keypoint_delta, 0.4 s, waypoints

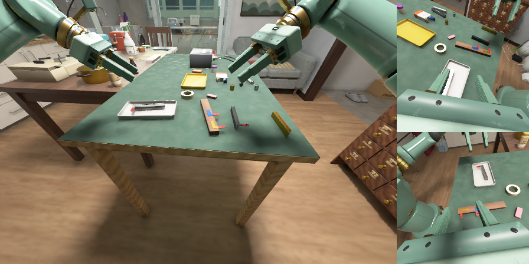R 101 105 354, -77 63 -12, -17 -1 99, 60. L -199 126 411, 74 66 15, 21 0 -98, 60. Camera 278, 0 66 75, 100 0 0

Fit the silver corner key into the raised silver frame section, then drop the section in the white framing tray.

done
